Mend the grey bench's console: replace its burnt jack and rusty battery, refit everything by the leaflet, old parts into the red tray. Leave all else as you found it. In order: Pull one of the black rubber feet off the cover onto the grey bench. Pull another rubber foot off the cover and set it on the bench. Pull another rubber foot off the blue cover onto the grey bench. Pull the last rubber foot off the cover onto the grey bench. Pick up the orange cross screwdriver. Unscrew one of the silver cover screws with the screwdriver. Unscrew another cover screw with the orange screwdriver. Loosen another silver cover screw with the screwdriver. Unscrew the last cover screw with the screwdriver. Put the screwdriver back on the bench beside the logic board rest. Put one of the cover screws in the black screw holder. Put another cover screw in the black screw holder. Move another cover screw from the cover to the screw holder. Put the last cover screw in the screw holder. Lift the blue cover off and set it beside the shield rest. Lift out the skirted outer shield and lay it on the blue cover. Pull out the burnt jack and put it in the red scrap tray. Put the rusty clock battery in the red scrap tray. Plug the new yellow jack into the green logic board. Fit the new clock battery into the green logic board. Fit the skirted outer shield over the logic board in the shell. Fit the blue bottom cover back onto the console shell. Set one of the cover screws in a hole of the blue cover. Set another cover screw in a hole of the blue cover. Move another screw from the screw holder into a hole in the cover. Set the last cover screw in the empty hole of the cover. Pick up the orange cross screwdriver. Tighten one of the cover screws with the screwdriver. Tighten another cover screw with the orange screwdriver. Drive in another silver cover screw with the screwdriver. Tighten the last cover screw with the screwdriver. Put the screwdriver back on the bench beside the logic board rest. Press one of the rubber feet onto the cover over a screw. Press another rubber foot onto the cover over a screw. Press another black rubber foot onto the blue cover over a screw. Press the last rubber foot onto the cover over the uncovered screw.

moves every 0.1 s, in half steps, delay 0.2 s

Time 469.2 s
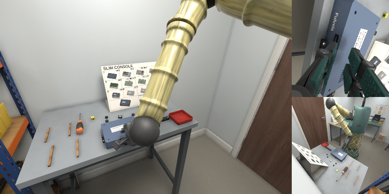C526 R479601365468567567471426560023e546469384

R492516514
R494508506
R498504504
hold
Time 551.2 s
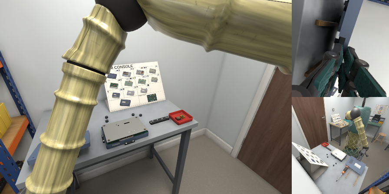C526 R417601340459526587489403524005e488484334

R529458513505500503500
R557470528
R585484541506500501500
R601494549506500501500
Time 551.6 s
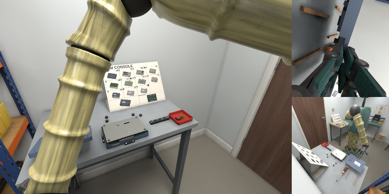C526 R424594343458524587490403522005e492477336

R604496551505502503500
R605498549505502503500
R605498549
R605498549506502501500e528488533
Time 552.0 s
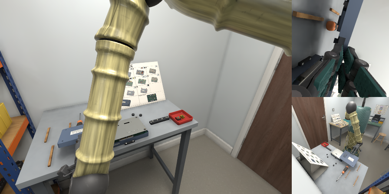C526 R446593354457520588491402519005e499472345

R601498549505500503500e527492530
R588500542505500503500
R578502537
R562502528506502501500
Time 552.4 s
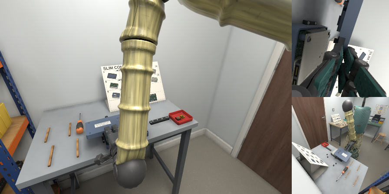C526 R467593364456517588493401516005e506470353

R546502520
R526502511504500502500
hold
hold
